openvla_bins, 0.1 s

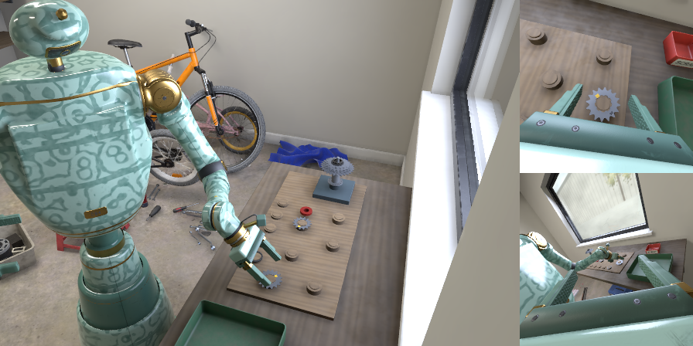R -483 136 817, 93 -14 34, 34 67 -66, 110. L 30 261 1136, 66 72 23, -33 55 -77, 83. Base. Camera 919, 0 -83 -56

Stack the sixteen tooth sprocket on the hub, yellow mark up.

128 128 128 128 128 128 255 127 130 129 128 128 128 192 128 128 128
